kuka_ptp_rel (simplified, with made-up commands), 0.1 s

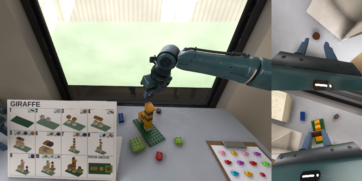R joints 104 26 -93 92 87 -73 37, 546 -41 974, 37 20 -91, 50 -86 1, 30. L joints 88 87 -99 77 104 -77 -78, 390 570 815, 9 -18 -98, -91 -41 0, 51. Torso joints 302. Base. Camera 119 4 1253, 85 4 -52, 4 -100 0

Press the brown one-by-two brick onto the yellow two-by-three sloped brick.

R: PTP_REL {A1 -0.60, A2 0.05, A3 -0.30, A4 0.31, A5 -0.69, A6 0.52, A7 0.35}
R: GRIP(0.1)
